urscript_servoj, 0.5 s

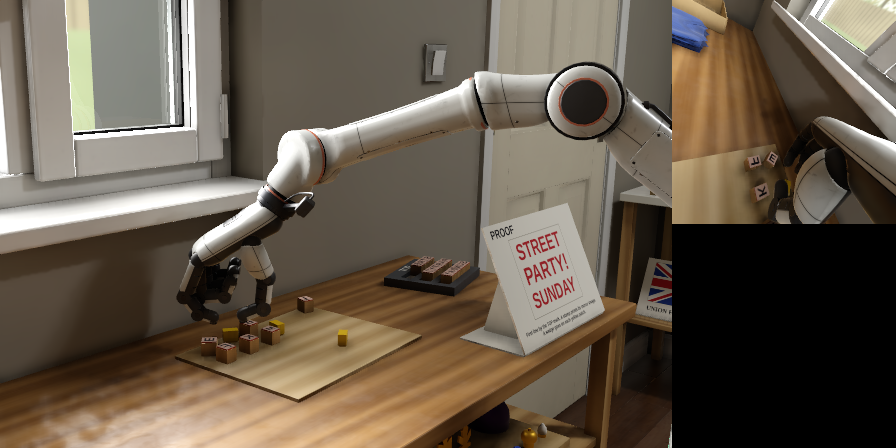R joints -6 45 64 10 46 -50, 836 158 797, -1 -2 -100, 86 52 -2, 13, tips 24 43 155, 24 91 157, 9 62 105, -14 57 94, -31 55 84. Torso joints 349. Base. Camera 179 1162 1218, 42 -88 -21, -90 -43 1
servoj([-0.1105, 0.7873, 1.1215, 0.1796, 0.7953, -0.8760])
rq_move(231)
set_thumb([0.024, 0.043, 0.155])
set_index([0.024, 0.091, 0.157])
set_middle([0.009, 0.062, 0.105])
set_ring([-0.014, 0.057, 0.094])
set_little([-0.031, 0.055, 0.084])
set_torso([0.349])
set_base([0.000, 0.000, 0.0000])

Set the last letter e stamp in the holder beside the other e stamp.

servoj([-0.1454, 0.8553, 1.0319, 0.1788, 0.8070, -0.8686])
rq_move(232)
set_little([-0.030, 0.055, 0.084])
set_base([0.000, 0.000, 0.0001])
